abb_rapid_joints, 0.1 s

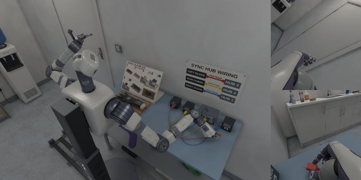R joints 19 26 9 76 -32 -86 131, 518 -642 48, 47 -49 -73, -70 -72 3, 6, tips 15 30 124, 16 58 125, 6 44 69, -9 40 61, -21 39 55. L joints 48 82 2 135 36 -99 152, 443 462 615, 100 1 3, 0 -98 18, 96, tips 15 12 123, 21 -106 124, 4 -106 125, -13 -107 122, -28 -104 102. Torso joints 723. Base. Camera -348 -709 1068, 59 53 -62, 61 -79 -9
T_ROB_R: MoveAbsJ [18.5,26.3,9.4,76.5,-32.2,-86.5,130.9], vmax, fine, tool0;
T_ROB_R: g_MoveTo 6.4;
T_ROB_R: Set_thumb [15.2,29.8,124.1];
T_ROB_R: Set_index [15.9,58.5,125.3];
T_ROB_R: Set_middle [6.3,43.9,69.3];
T_ROB_R: Set_ring [-9.4,40.3,61.3];
T_ROB_R: Set_little [-20.5,39.2,54.9];
T_ROB_L: MoveAbsJ [47.9,82.4,2.5,134.6,36.1,-99.2,152.0], vmax, fine, tool0;
T_ROB_L: g_MoveTo 96.0;
T_ROB_L: Set_thumb [15.0,12.0,123.1];
T_ROB_L: Set_index [21.1,-105.6,124.2];
T_ROB_L: Set_middle [4.0,-106.2,125.3];
T_ROB_L: Set_ring [-12.6,-106.9,121.5];
T_ROB_L: Set_little [-28.2,-104.4,102.2];
Set_torso [722.6];
Set_base [0.0,0.0,0.0];

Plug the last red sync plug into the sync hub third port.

T_ROB_R: MoveAbsJ [14.2,27.5,9.8,84.0,-27.1,-82.6,124.2], vmax, fine, tool0;
T_ROB_R: g_MoveTo 0.0;
T_ROB_R: Set_thumb [15.6,37.2,122.6];
T_ROB_R: Set_index [17.0,51.4,123.1];
T_ROB_R: Set_middle [6.3,43.9,66.3];
T_ROB_R: Set_ring [-10.4,40.4,59.1];
T_ROB_R: Set_little [-20.5,39.2,53.4];
Set_base [0.0,-0.2,0.0];
